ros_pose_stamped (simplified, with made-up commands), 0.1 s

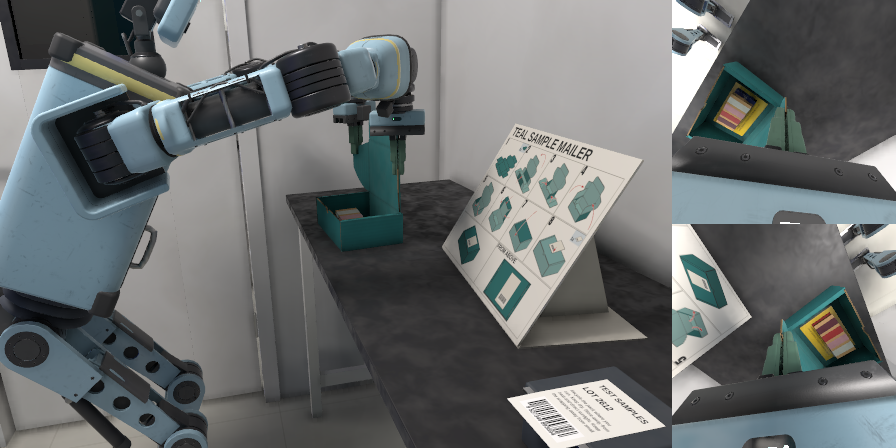R 600 -146 1011, 0 -1 -100, -89 45 0, 2. L 604 141 1011, 1 -1 -100, 91 42 0, 2. Base. Camera 169 -1158 1235, 26 92 -30, 96 -29 -5
right_pose: {position: {x: 0.6000, y: -0.1464, z: 1.0109}, orientation: {x: 0.524, y: -0.852, z: 0.003, w: 0.000}}
right_gripper: {position: 0.0018}
left_pose: {position: {x: 0.6038, y: 0.1409, z: 1.0113}, orientation: {x: 0.536, y: 0.844, z: -0.001, w: 0.004}}
left_gripper: {position: 0.0018}
base: {forward: 0.0000, left: 0.0000, turn_left: 0.000}

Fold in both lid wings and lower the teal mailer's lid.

right_pose: {position: {x: 0.5871, y: -0.1380, z: 1.0109}, orientation: {x: 0.388, y: -0.922, z: 0.008, w: -0.007}}
right_gripper: {position: 0.0000}
left_pose: {position: {x: 0.5904, y: 0.1333, z: 1.0113}, orientation: {x: 0.402, y: 0.916, z: -0.002, w: 0.010}}
left_gripper: {position: 0.0003}
base: {forward: 0.0001, left: -0.0002, turn_left: 0.000}
